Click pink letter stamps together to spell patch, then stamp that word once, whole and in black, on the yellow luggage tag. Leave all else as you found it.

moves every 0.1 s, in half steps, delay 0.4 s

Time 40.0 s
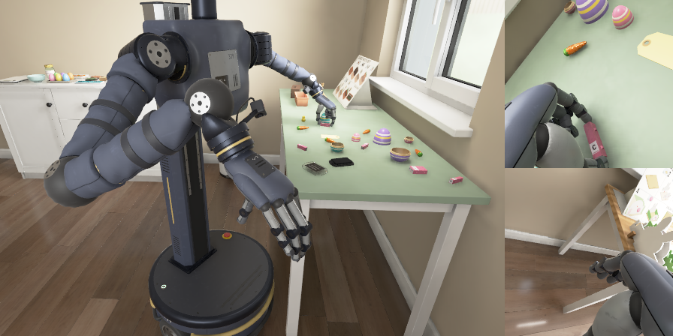C526 R507576348500600500581500441096t515488623i521606624m504606625r487607622l472604602e418566372 L592614609500600500411500545028t515483624i515423625m506456574r490460566l479461559e503529612

L508420473m500500497r500500497
L517430455500498500500m500500497r500500497l500500498
L529452429500494500500e528438496
L539474406500490500500m500500497r500499497l500499498
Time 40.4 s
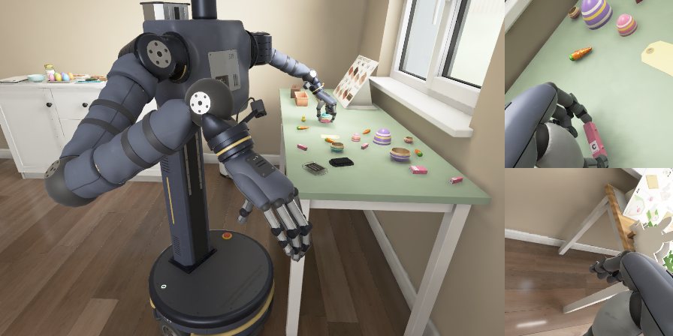C526 R507576348500600500581500441096t515488623i521606624m504606625r487607622l472604602e418566372 L592606609500600500411500545026t515482624i515424625m506456570r490460562l479461556e501525612

L541492395500490500500
L539498394500490500500
L537500398498490500500t500485498m500499498r499499499l500499499
L536502400498492500500e583462472
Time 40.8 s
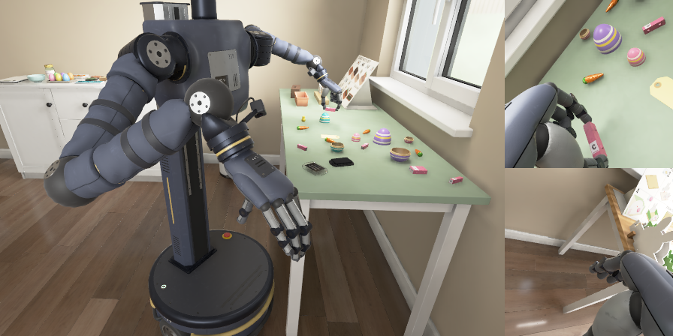C526 R507576348500600500581500441096t515488623i521606624m504606625r487607622l472604602e418566372 L594593602500600501410500544026t515482624i515424625m506456567r491460559l479461554e502513612

L537502398498492500500e568502483
L537500396498490500500r500498499l500499499
L540498399500488500500
L541498397500490498500
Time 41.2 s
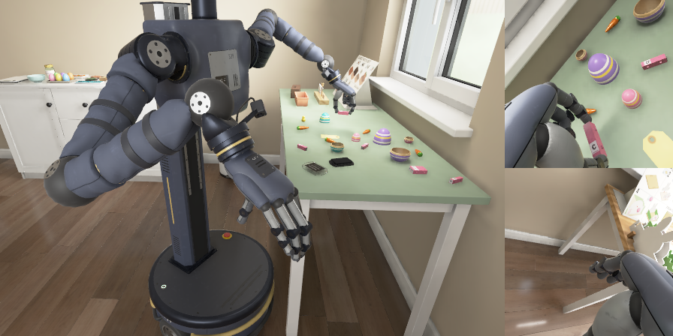C526 R507576348500600500581500441096t515488623i521606624m504606625r487607622l472604602e418566372 L604591577500600501407499537027t515482624i515424625m506456564r491459557l479460552e520498607

L541500397500490498500
L539500394500490500500
L541500395500490500500
L539500394500490500500
